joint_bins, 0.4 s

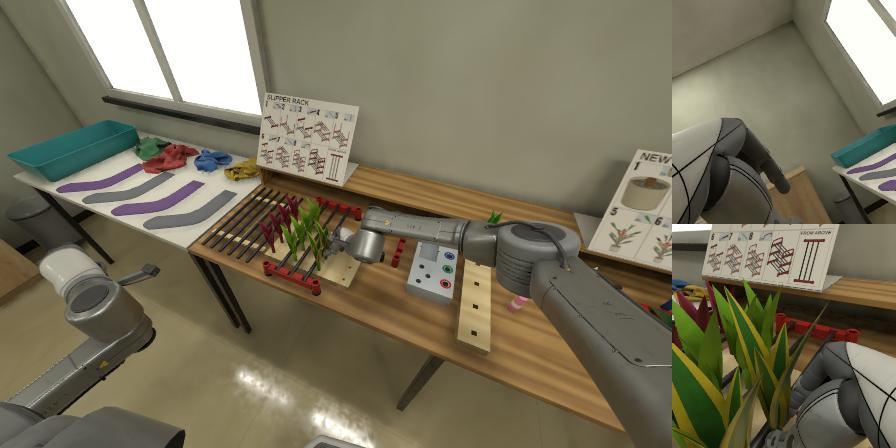R joints 72 17 -88 65 -140 29 -78, 669 172 69, -3 56 -83, 100 5 0, 0, tips 17 38 134, 17 60 135, 7 47 75, -11 44 66. L joints -29 50 1 130 -38 -89 97, 353 638 261, 34 64 -68, -15 -68 -72, 14, tips 15 -29 134, 17 -72 135, 7 -47 80, -11 -44 71. Torso joints 749. Base. Camera 135 21 713, 71 16 -69, 22 -98 0

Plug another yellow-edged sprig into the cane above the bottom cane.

135 134 129 137 136 131 126 0 128 128 128 128 128 128 128 128 125 128 129 124 128 128 128 128 128 128 128 35 128 128 128 128 128 128 128 128 128 128 128 128 128 128 128 128
